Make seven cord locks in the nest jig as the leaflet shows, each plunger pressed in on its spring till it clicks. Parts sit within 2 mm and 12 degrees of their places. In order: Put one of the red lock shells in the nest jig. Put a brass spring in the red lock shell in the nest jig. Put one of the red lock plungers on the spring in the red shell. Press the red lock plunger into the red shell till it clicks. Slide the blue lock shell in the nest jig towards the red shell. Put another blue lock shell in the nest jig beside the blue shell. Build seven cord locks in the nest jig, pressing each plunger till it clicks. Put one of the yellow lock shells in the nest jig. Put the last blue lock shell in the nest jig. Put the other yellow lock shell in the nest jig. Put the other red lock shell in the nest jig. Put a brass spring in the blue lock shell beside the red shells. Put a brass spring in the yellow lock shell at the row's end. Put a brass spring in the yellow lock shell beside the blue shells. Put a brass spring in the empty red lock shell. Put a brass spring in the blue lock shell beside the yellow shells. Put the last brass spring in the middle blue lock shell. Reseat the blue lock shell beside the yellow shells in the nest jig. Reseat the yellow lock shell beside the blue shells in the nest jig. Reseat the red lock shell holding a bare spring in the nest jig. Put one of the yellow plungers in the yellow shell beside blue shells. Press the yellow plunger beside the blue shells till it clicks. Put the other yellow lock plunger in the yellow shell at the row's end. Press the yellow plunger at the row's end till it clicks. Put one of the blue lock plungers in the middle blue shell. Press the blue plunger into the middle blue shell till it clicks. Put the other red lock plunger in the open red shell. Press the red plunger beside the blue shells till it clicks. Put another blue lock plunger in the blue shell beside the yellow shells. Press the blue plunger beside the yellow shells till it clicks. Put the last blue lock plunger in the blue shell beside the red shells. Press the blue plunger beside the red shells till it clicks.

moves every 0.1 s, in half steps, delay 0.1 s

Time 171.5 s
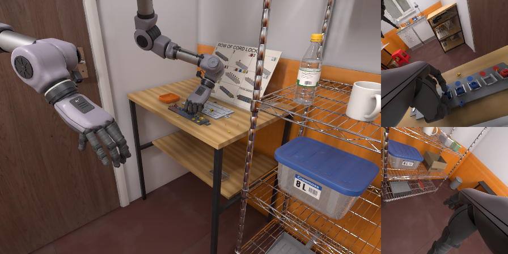C527 R448576372500600500594500465096t515488623i526605624m505606625r484606622l460602603e358505417 L501613507489599512566498575001t515466609i522444609m505456566r488459559l473461554e454533530

Li501495500m500501505r500501505l500501504
Lt501502499m500500506r500501505l500501504
L500498500m500500505r500500504l500500503
L500494500r500500503l500500502
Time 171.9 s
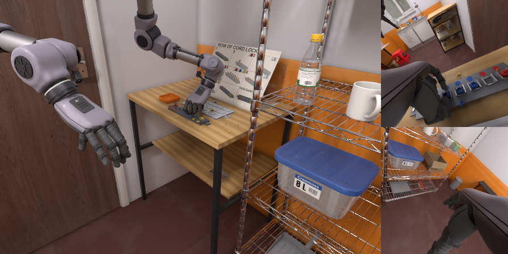C527 R448576372500600500594500465096t515488623i526605624m505606625r484606622l460602603e358505417 L501613507489599512566498575007t515469609i522439609m505457571r489460563l473462557e454533530

L500486500
L500478500
L500478500
L500484500
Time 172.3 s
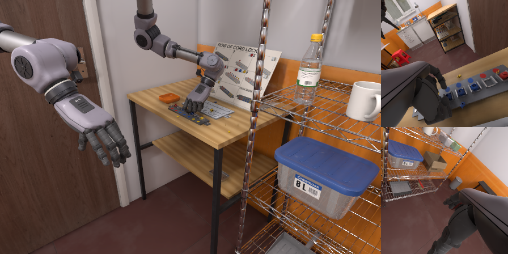C527 R448576372500600500594500465096t515488623i526605624m505606625r484606622l460602603e358505417 L501611507490599512566498575007t515469608i522438609m505457574r489460566l473462559e453532532

L500490500
hold
hold
hold
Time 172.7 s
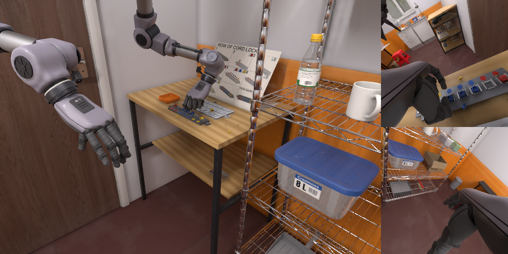C527 R448576372500600500594500465096t515488623i526605624m505606625r484606622l460602603e358505417 L501608507489599513566498575007t515469608i522438609m505457574r489460566l473462559e453531533

L500486500500498500500
L502474502500494500500t500501500i500498500
L511468508500480498500
L522470512499464496500
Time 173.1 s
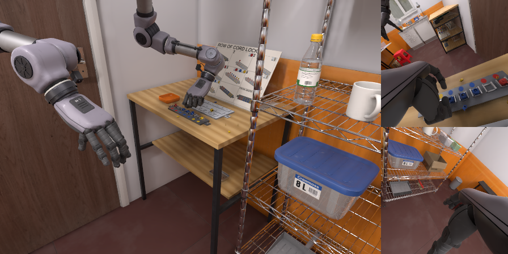C527 R448576371500600500594500465096t515488623i526605624m505606625r484606622l460602603e358505417 L501605508489599512564497577008t515470608i522437609m505457574r489460566l473462559e452530535

L532474516497450493500
L535482519498440491500
L537490519498436491500
L537494519498434491500
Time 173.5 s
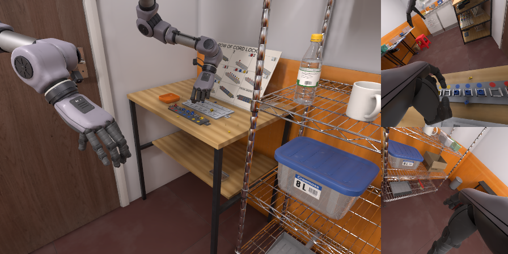C527 R448576372500600500594500465096t515488623i526605624m505606625r484606622l460602603e358505417 L508600511490599508531495595009t515470608i522436609m505457574r489460566l473462559e453521550

L539498520498434491500
L537502519498434489500
L537506519498436489500
L535510517498436489500
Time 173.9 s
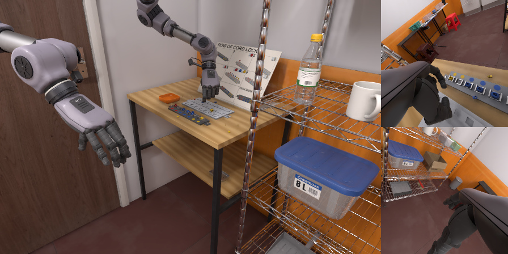C527 R448576372500600500594500465096t515488623i526605624m505606625r484606622l460602603e358505417 L516600514493600503485496599009t515470608i522436609m505457574r489460566l473462559e453512561

L535516517498438489500
L530522516498446491500
L522528512499460494500
L517528509501472494500
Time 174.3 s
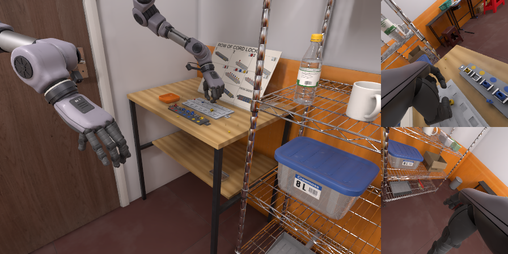C527 R448576372500600500594500465096t515488623i526605624m505606625r484606622l460602603e358505417 L523604518498600500445499583009t515470608i522436609m505457574r489460566l473462559e447512559

L509522504501484496500
L504512501
hold
hold
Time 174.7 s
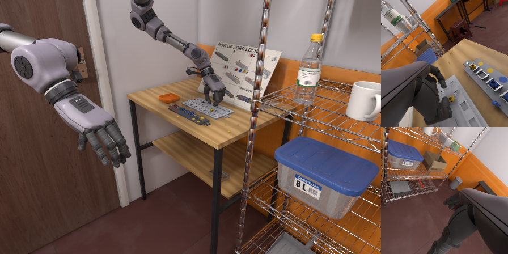C527 R448576372500600500594500465096t515488623i526605624m505606625r484606622l460602603e358505418 L524607518500600500439500579009t515470608i522436609m505457574r489460566l473462559e446515557

hold
L498508502500494498500
L498518502500490498500
L498522502
L502520500
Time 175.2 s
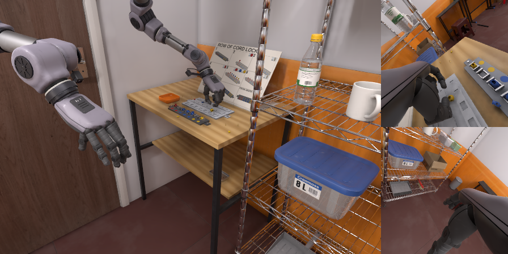C527 R448576372500600500594500465096t515488623i526605624m505606625r484606622l460602603e358505418 L524609518500600500436500577009t515470608i522436609m505457574r489460566l473462559e445516555

L502516500
L500514500
L498510500
L500506500
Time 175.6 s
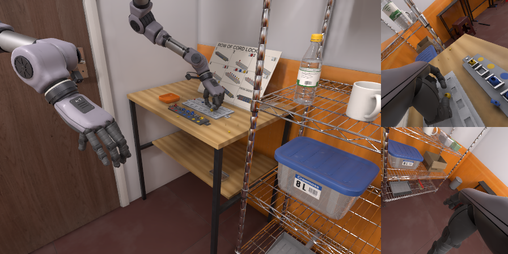C527 R448575372500600500594500465096t515488623i526605624m505606625r484606622l460602603e358505418 L524613518501600500436500576009t515470608i522436609m505457574r489460566l473462559e445518552

hold
hold
Lt500498500i500501500
Lt500495500i499505500
hold
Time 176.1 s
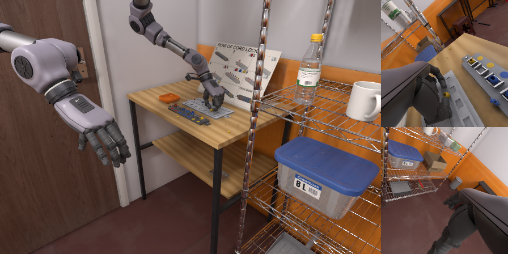C527 R448576372500600500594500465096t515488623i526605624m505606625r484606622l460602603e358505418 L524613518501600500436500576008t515470608i522436609m505457574r489460566l473462559e445519552

Li500505500
Lt500498500i500505500
Li500505500
Lt500498500i500505500
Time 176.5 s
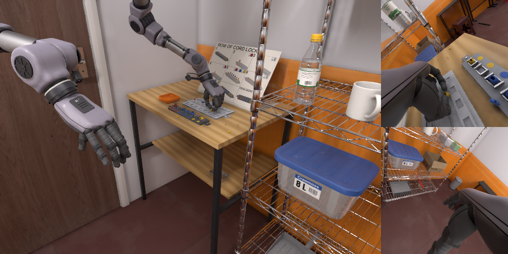C527 R448576372500600500594500465096t515488623i526605624m505606625r484606622l460602603e358505417 L524613518501600500436500576001t515465608i522443610m505457574r489460566l473462559e445519552

Lt500501500i500501500
Lt501498499i500502498m500500499r500500499l500500499
Lt501497498m500500497r500500497l500500497
Lt501495498i500504498
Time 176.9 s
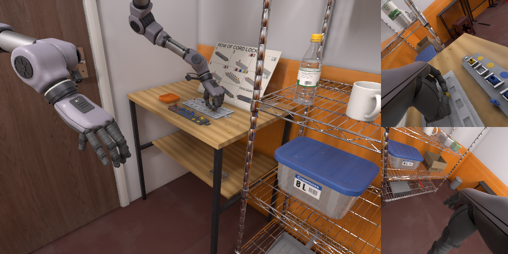C527 R448576372500600500594500465096t515488623i526605624m505606625r484606622l460602603e358505417 L524613518501600500436500576000t515466608i522445610m505456574r489460566l473462559e445519552

Lm500500497r500500497
Lm500500497r500500497l500500498
Lt501496499m500500497
Lm500500497r500499497l500499498
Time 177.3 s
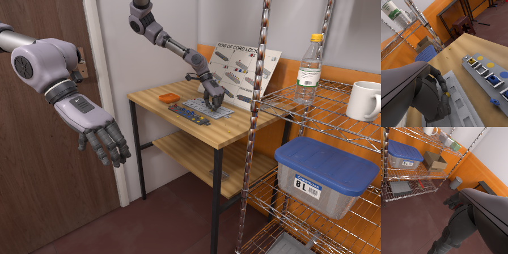C527 R448576372500600500594500465096t515488623i526605624m505606625r484606622l460602603e358505417 L524613518501600500436500576000t515465608i522445610m505456569r489460561l473462556e445519552

L500498500
L500486500
L500474500
L494466497500510500500
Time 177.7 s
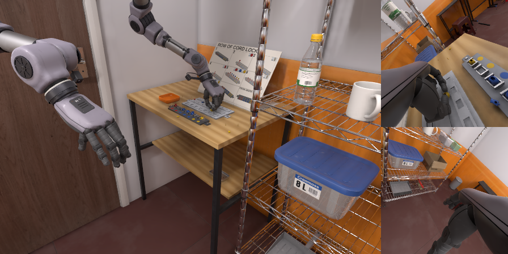C527 R448576371500600500594500465096t515488623i526605624m505606625r484606622l460602603e358505417 L524612518501600500436500576000t515465609i522445610m505456567r488459559l473461554e445518552

L489468492500522500500
L486474487500532500500
L483480483500538500500
L483486483500540502500
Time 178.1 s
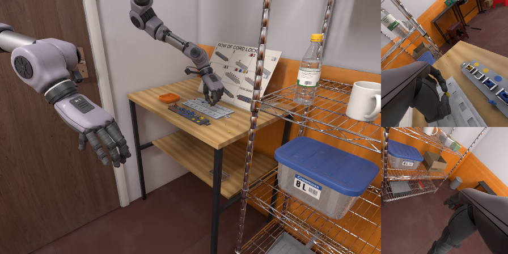C527 R448576372500600500594500465096t515488623i526605624m505606625r484606622l460602603e358505417 L522606517501600500446500584000t515465609i522445610m505456567r488459559l473461554e446513558

L483488483500540502500
L483490483500540502500
L483494483500540500500
L483496483500540500500
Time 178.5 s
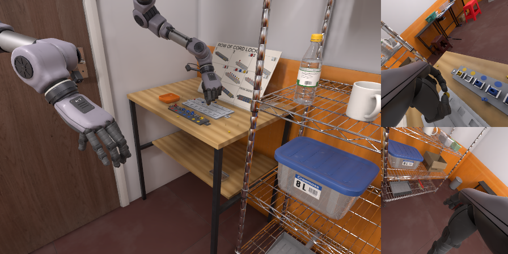C527 R448576372500600500594500465096t515488623i526605624m505606625r484606622l460602603e358505418 L519603513501600500472500596000t515465609i522445610m505456567r488459559l473461554e449512559

L483498483500540502500
L483500485500540502500
L483500485500538502500
L481500484500540502500
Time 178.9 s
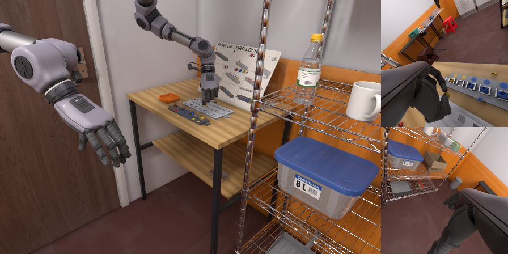C527 R448576372500600500594500465096t515488623i526605624m505606625r484606622l460602603e358505418 L515603510501600500501500600000t515465609i522445610m505456567r488459559l473461554e451515557

L483502483500540500500
L483504483500538500500
L483506483502540500500
L483508483502540502500
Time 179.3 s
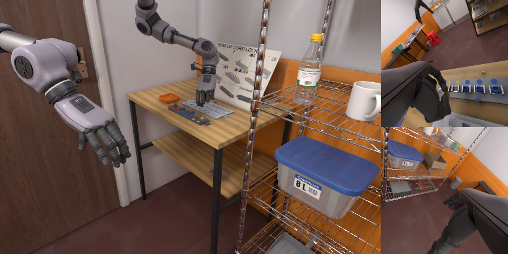C527 R448576372500600500594500465096t515488623i526605624m505606625r484606622l460602603e358505418 L511603506501600500529500596000t515465609i522445610m505456567r488459559l473461554e452520551

L483510483500538502500
L485512485500536500500
L484516487502532500500
L490518488502526500500
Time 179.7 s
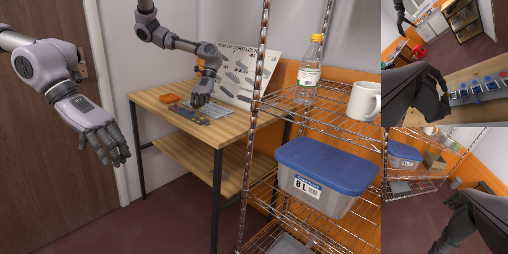C527 R448576372500600500594500465096t515488623i526605624m505606625r484606622l460602603e358505418 L507605503501600500554500584000t515465609i522445610m505456567r488459559l473461554e452527542

L493520493502518500500
L496514497500510500500
L496508499
L500504500
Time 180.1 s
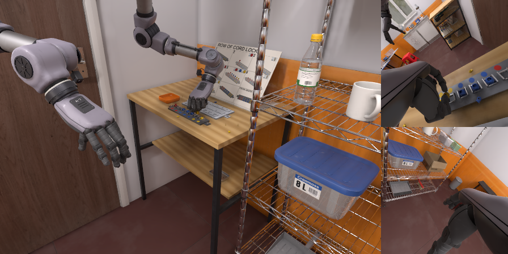C527 R448575371500600500594500465096t515488623i526605624m505606625r484606622l460602603e358505418 L506609501501600500566500575000t515465609i522445610m505456567r488459559l473461554e452531534

hold
hold
hold
hold
L500504500
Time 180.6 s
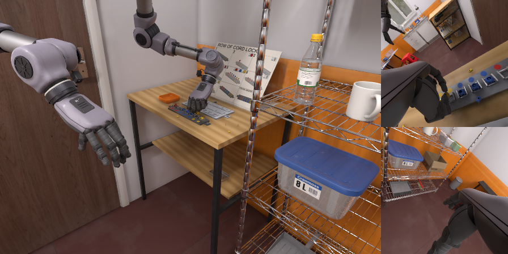C527 R448576372500600500594500465096t515488623i526605624m505606625r484606622l460602603e358505418 L506609501501600500566500575000t515465609i522445610m505456567r488459559l473461554e452531534

L498508502
L498512502
L498512500
L500512500
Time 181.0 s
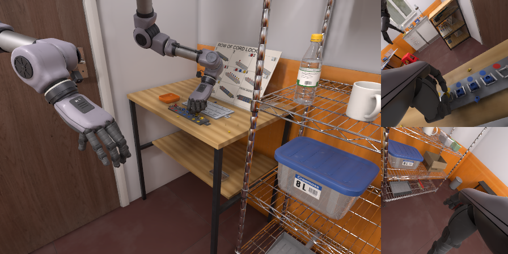C527 R448576372500600500594500465096t515488623i526605624m505606625r484606622l460602603e358505417 L505611502501600500566500575000t515465609i522445610m505456567r488459559l473461554e453531534

L500510500
L500508500
L500506500
Lt501497498i500502499
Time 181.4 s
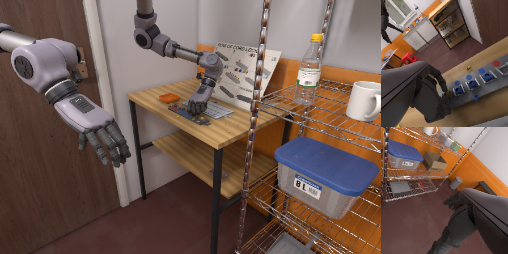C527 R448576372500600500594500465096t515488623i526605624m505606625r484606622l460602603e358505418 L506613502501600500566500575000t515466609i522445610m505456567r488459559l473461554e453532532

L498504500t500499500i500501500
Lt500501500i500499500
hold
L500500500t500502500i500498500
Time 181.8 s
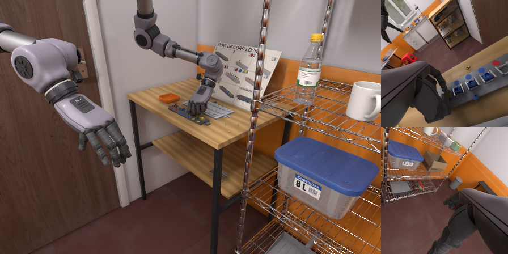C527 R448576372500600500594500465096t515488623i526605624m505606625r484606622l460602603e358505418 L505614502501600500566500575001t515466609i522445610m505456567r488459559l473461554e453532532

Li500498500
Lt500504500i500496500
Li500494500m500500503r500501503l500501502
Lt500501500m500500505r500501505l500501504
Lm500500506r500501505l500501504
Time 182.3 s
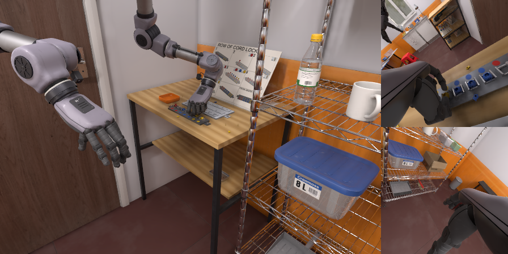C527 R448576372500600500594500465096t515488623i526605624m505606625r484606622l460602603e358505417 L505614502501600500566500575006t515470609i522440610m505456567r488459560l473461554e453532532

L500498500r500500504l500500503
L500494500
L500488500m500500501l500500501
L498480500m500500501
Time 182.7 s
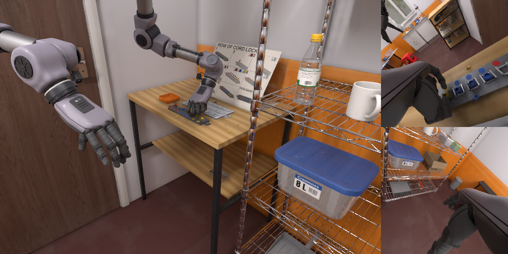C527 R448576372500600500594500465096t515488623i526605624m505606625r484606622l460602603e358505417 L505613502501600500566500575007t515469609i522438610m505457573r489460565l473462559e453532532

L498478500
L500482500
L502488500
hold
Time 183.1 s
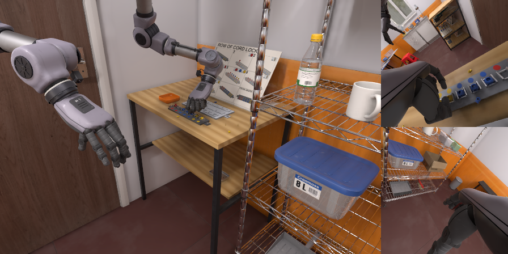C527 R448576372500600500594500465096t515488623i526605624m505606625r484606622l460602603e358505417 L505609501501600500566500575007t515469609i522438610m505457574r489460565l473462559e452530535

hold
hold
L502488498500498500500
L510476500500494500500t500501500i500499500
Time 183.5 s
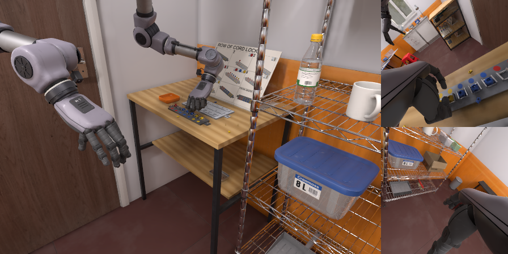C527 R448576372500600500594500465096t515488623i526605624m505606625r484606622l460602603e358505417 L505608502501600500566500575007t515469609i522438610m505457574r489460565l473462559e452530535

L534472502500482500500
L563476502500468500500
L589480503500454500500
L604486501498446500500
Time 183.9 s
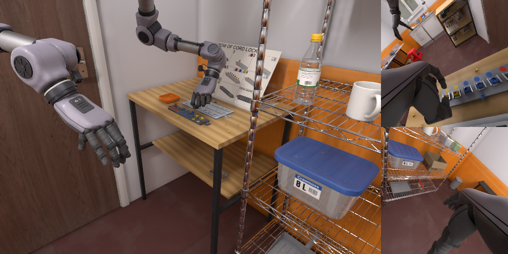C527 R448576372500600500594500465096t515488623i526605624m505606625r484606622l460602603e358505417 L512603502501600500556499583008t515470609i522437610m505457574r489460566l473462559e456528540

L611492503498442500500
L613496503500442500500
L613500503500440500500
L611504503500442498500
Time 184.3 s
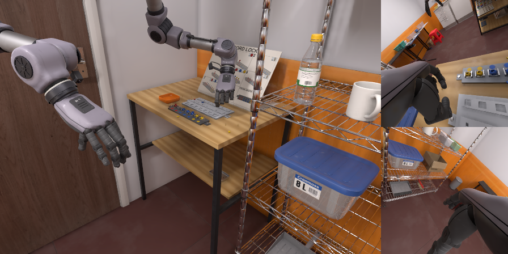C527 R448576372500600500594500465096t515488623i526605624m505606625r484606622l460602603e358505417 L534601502500600500519500598008t515470609i522437610m505457574r489460566l473462559e468527541

L611508503500442498500
L610512500500442498500
L602518501500446498500
L587522500500454498500
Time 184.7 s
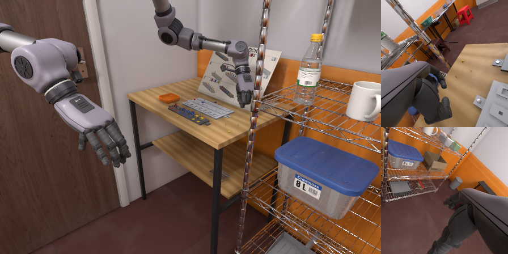C527 R448576372500600500594500465096t515488623i526605624m505606625r484606622l460602603e358505418 L560603502499600500473500596008t515470609i522437610m505457574r489460566l473462559e482529533

L567526502500464498500
L543528500500478498500
L518522499502488498500
L506512499
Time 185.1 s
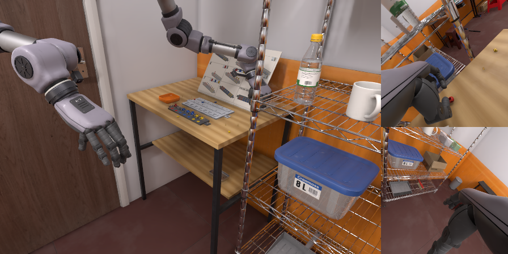C527 R448576372500600500594500465096t515488623i526605624m505606625r484606622l460602603e358505418 L572608503499600499453501588008t515470609i522437610m505457574r489460566l473462559e489529527

hold
hold
hold
hold
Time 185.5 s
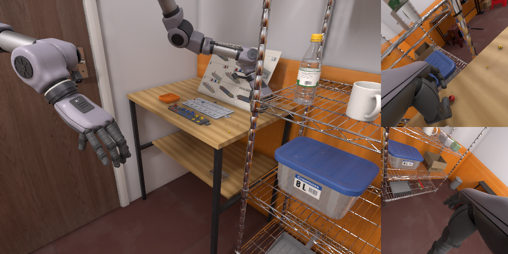C527 R448576372500600500594500465096t515488623i526605624m505606625r484606622l460602603e358505418 L573609503500600500451500587008t515470609i522437610m505457574r489460566l473462559e489530526

L500510500500492500500
L500518500500486498500
L498522500500488498500
L498520500
L500518500
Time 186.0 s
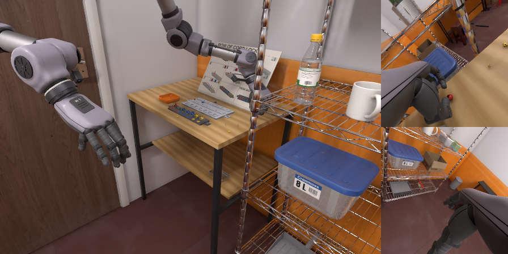C527 R448576372500600500594500465096t515488623i526605624m505606625r484606622l460602603e358505418 L573612503501600500445500584008t515470609i522437610m505457574r489460566l473462559e488530525

L502514500
L502510500
L500506500
hold
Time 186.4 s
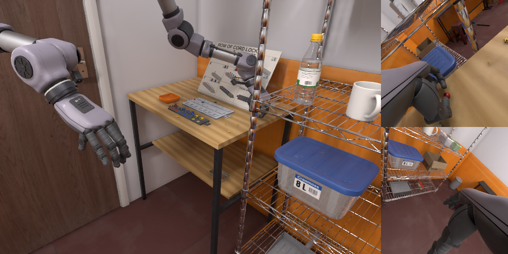C527 R448576372500600500594500465096t515488623i526605624m505606625r484606622l460602603e358505418 L573615503501600500445500584008t515470609i522437610m505457574r489460566l473462559e490530523

L498502502
Lt500496499i499504499
Lt500495499i499506499
Lt500495500
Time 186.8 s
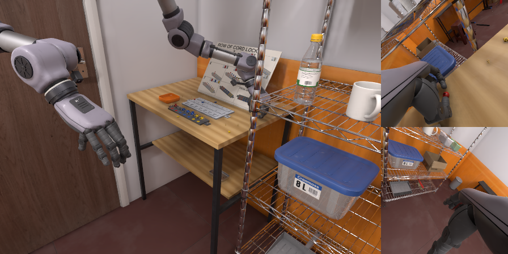C527 R448576372500600500594500465096t515488623i526605624m505606625r484606622l460602603e358505418 L573616503501600500445500584006t515468608i522438610m505457574r489460566l473462559e490530523

Li499505500
Lt500498500i499505500
Lt500498500
Lt500501499i500501499
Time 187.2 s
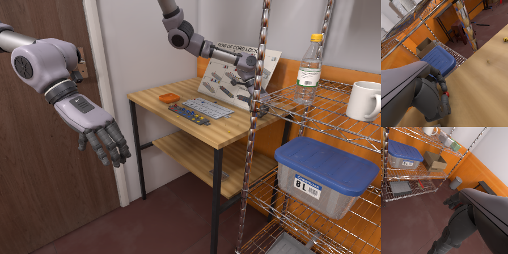C527 R448576372500600500594500465096t515488623i526605624m505606625r484606622l460602603e358505418 L573616503501600500445500584000t515465609i522444610m505457574r489460566l473462559e490530523

Lt501498498i500502498m500500498r500500498l500500498
Lm500500497r500500497
Lt501496499i500503499m500500497l500500497
Lm500500497r500500497
